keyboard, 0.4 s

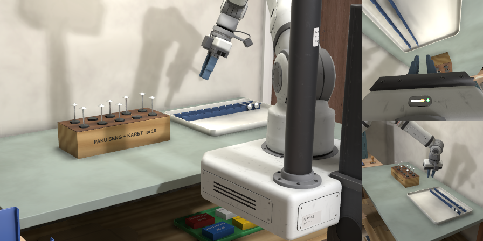R 73 348 1842, -39 91 -11, 27 0 -96, 18. Base. Camera 506, 0 26 97, 100 0 0

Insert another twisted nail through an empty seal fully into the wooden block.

> d29 f11 w35 k1 e15 j4
